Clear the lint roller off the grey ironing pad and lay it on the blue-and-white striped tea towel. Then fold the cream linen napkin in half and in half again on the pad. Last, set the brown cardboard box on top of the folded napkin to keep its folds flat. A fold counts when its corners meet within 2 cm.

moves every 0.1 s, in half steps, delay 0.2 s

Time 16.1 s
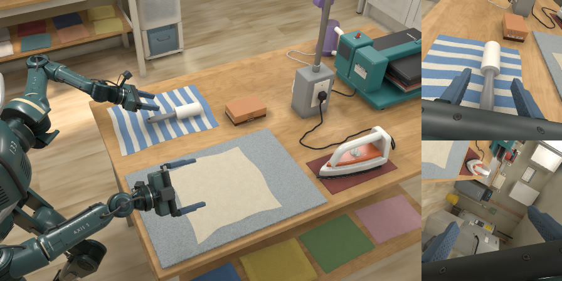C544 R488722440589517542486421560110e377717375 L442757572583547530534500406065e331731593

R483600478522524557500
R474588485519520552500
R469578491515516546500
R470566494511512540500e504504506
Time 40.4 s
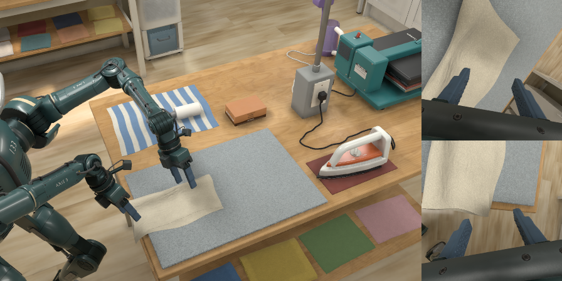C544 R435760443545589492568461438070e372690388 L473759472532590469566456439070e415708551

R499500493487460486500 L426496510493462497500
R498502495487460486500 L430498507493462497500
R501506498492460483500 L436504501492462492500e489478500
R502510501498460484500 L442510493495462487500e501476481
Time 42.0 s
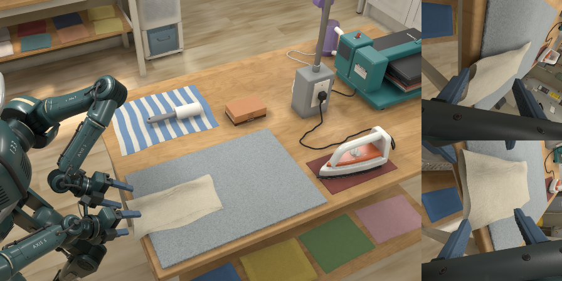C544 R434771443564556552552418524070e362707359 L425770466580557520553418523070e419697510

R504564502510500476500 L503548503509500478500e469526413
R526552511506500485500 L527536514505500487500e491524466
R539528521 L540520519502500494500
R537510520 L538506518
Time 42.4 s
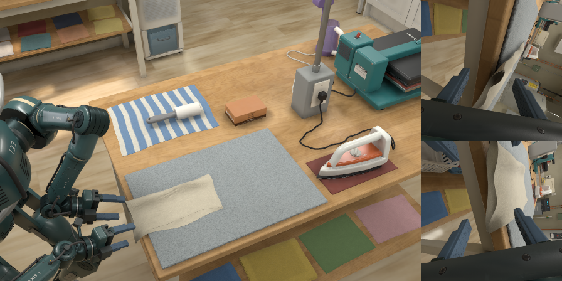C544 R434785442573538557535408516070e355744350 L423781465589538526534407516070e410701480

R523500512 L523500512
R509500504
hold
hold
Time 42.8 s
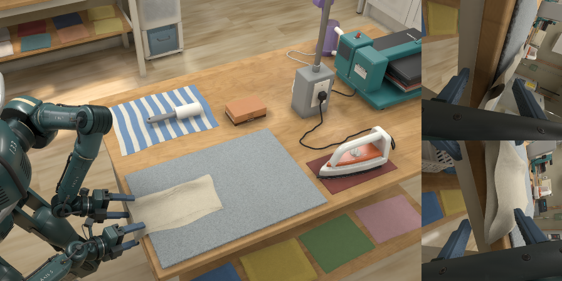C544 R439786445573537557534407516070e359746353 L428782468589537526534407516070e412701483

R498484499500500500460 L500490500500500500460
R496466498500500500460 L500480500500500500460
R493458495500500500460 L500476500500500500460
R493464495500500500460 L500478500500500500460
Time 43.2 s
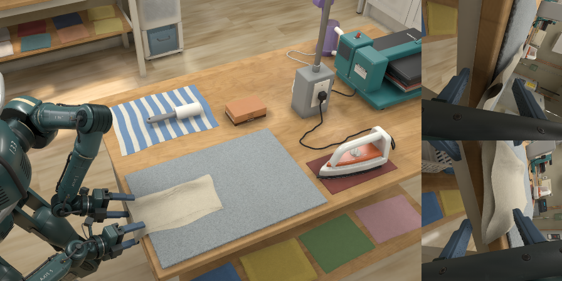C544 R439782445573537557534407516057e359743352 L428780468589537526534407516060e411699484

R496478498500500500460 L500486500500500500460
R497492501500500500460 L500496500500500500460
L500500500500500500467
hold
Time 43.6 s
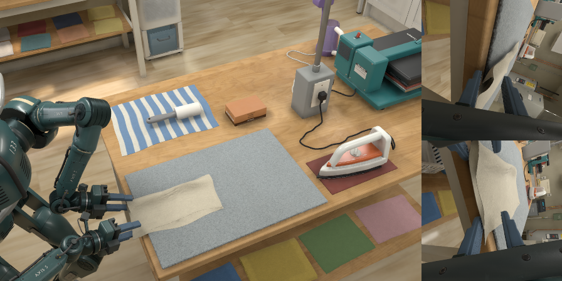C544 R438777444573537557534407516026e359739351 L428777468589537526534407516029e411697485

L500500500
hold
hold
hold
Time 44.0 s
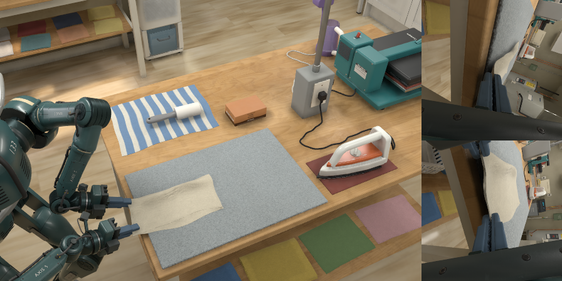C544 R438777444573537557534407516002e359739351 L428777468589537526534407516002e411697486

R495486496498500506500 L493486497496500509500
R490470493494500515500 L486472492492500518500
R484456491490500519500 L478460491487500525500
R480452491488500523500 L474456489486500529500
R475450487487500525500 L471452486487500531500
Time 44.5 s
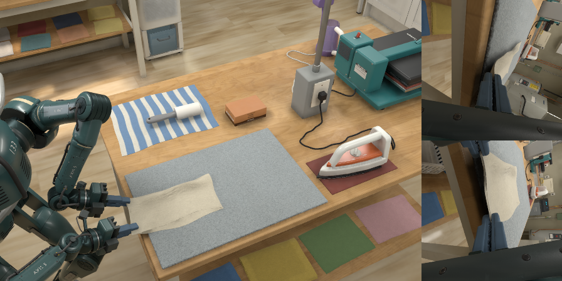C544 R437775444571541557538409517002e359731351 L427774467587543525540410518002e411693490

R472452488487500525500 L471452486487500531500
R471456488488500523500 L471456486486500529500
R472460488491500522500 L473462486487500525500
R480470491493500517500 L479472489490500519500
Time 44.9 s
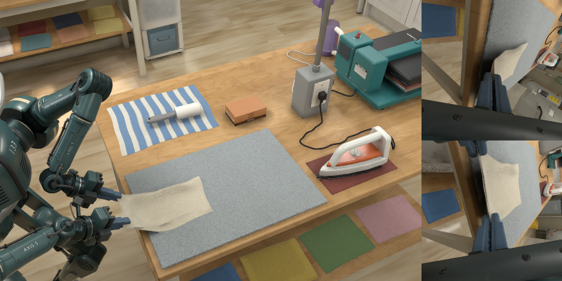C544 R431765442563557553553419525002e358701357 L421764464575563519558423527002e411685505

R491476492495502511500 L487482495495500513500
R495482491e476432583 L492488494496500509500
R494482493498502506500e481466540 L492488494496500509500
R506486500496502509500e494478539 L506486500495500511500
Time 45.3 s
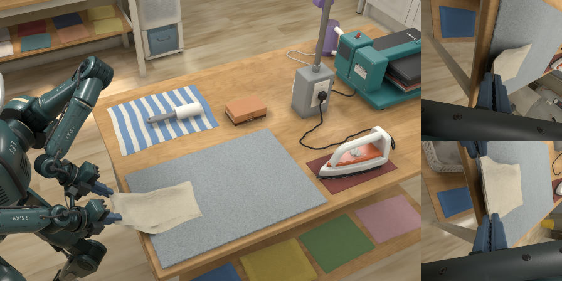C544 R427758440555568549563428529002e351673378 L417758462565575514569435532002e410683514

R535480515493500510500e510482563 L534482517493500517500
R561478530492500514500e527494574 L561478530489500521500
R578478537493502517500e542510576 L578478537486498527500
R580488536492502518500e554526568 L579488538485498531500
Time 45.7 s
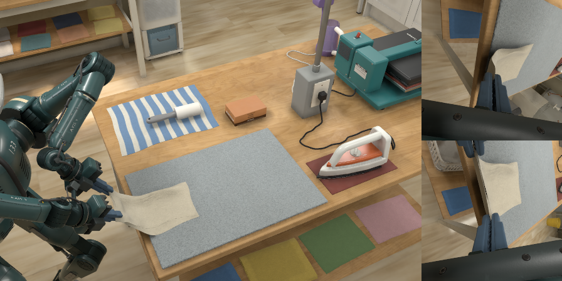C544 R429755440551572547566432531002e350667389 L419755463558581511574442534002e411683523

R575506534493502517500e560540554 L574506536484500532500
R566522530494502515500e560548538 L566522530484502532500
R556534526495500513500e559556529 L556534526486500533500
R551540524496500509500e553558524 L549540523487500531500
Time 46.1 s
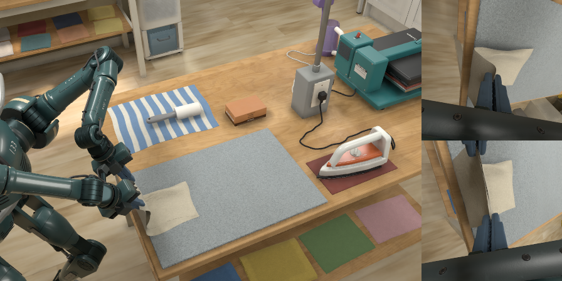C544 R445753448542581542575443535002e360672403 L434752471538592502585464540002e412693544

R543542521497500507500e546558519 L540542519486500527500
R535538515496500505500e536550513 L532538516488500523500
R526532511497500503500e529542508 L525532513492500518500
R518522508499500502500e521532502 L518522510495500513500
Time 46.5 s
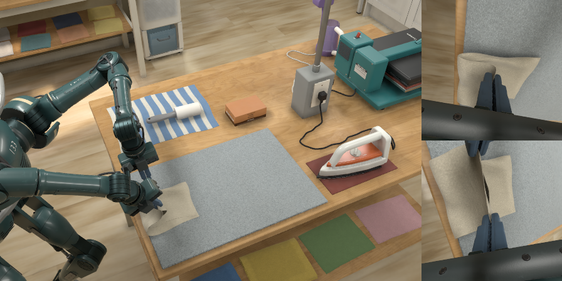C544 R456761453535585540579451537002e372684409 L445760475516598492590489542002e413703551

R509510504e509516499 L507512505
Re502504501
hold
hold
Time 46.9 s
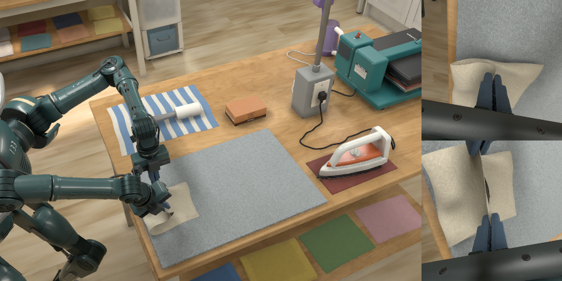C544 R460766455533586539580453537002e376691410 L449765477506599487591500542002e414707552

hold
R512504503e509516499 L514504504
R525510508e519534501 L528508510
R531520513e524546504 L538516514
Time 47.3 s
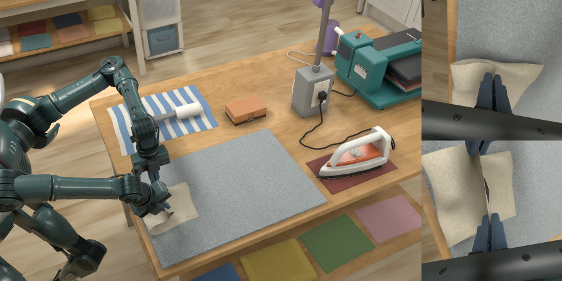C544 R461765455533586539580453537002e377692410 L450765477506599487591500542002e414707552

R531524513e524550506 L537522516
R526526511e521548507 L529526512
R520528509e517544505 L522528509
R515526506e512536503 L515526506
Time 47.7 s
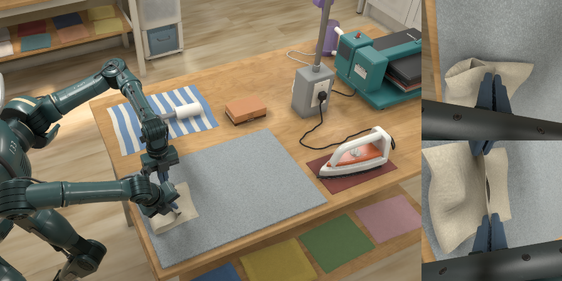C544 R466769457533586539580453537002e381699410 L456769480506599487591500542002e415709552

R509522504e510528502 L510522507
R505512504e506516502 L505512504
R502504501e504506502
Re500500500 L500500500
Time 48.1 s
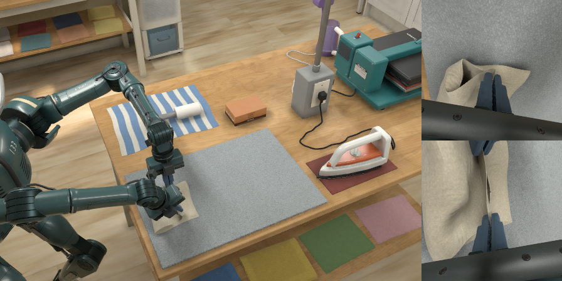C544 R469775458533586539580453537002e383707411 L459774481506599487591500542002e416712551

hold
R500500500499502502528 L500500500500500500528
R500500500
R500500500500500500500
